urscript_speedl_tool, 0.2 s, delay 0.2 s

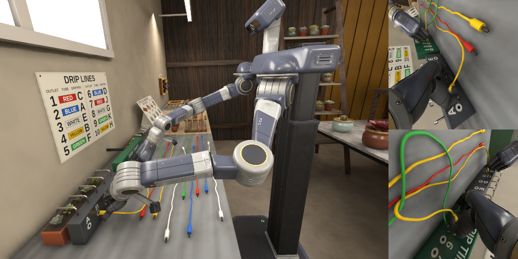R -290 424 799, -66 71 24, -1 31 -95, 9, tips 18 30 107, 18 64 108, 7 44 74, -10 40 66, -21 39 60. L -295 423 478, -67 73 -13, -1 -17 -98, 9, tips 17 -30 106, 18 -65 108, 7 -44 74, -10 -40 66, -21 -39 60. Base. Camera 458, -1 30 95, 100 4 0

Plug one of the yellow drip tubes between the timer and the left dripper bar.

speedl(in_tool([0.005, -0.009, -0.003, 0.01, -0.04, 0.01]), a=5) # right
rq_move(252) # right
set_thumb([0.000, 0.012, 0.000]) # right
set_index([0.003, -0.012, 0.000]) # right
set_middle([0.000, 0.000, 0.000]) # right
set_ring([0.000, 0.000, 0.000]) # right
set_little([0.000, 0.000, 0.000]) # right
speedl(in_tool([0.008, -0.006, -0.002, 0.03, 0.00, 0.03]), a=5) # left
rq_move(250) # left
set_thumb([0.000, -0.013, 0.000]) # left
set_index([0.000, 0.012, 0.000]) # left
set_middle([0.000, 0.000, 0.000]) # left
set_ring([0.000, 0.000, 0.000]) # left
set_little([0.000, 0.000, 0.000]) # left
set_base([0.000, 0.000, 0.00])
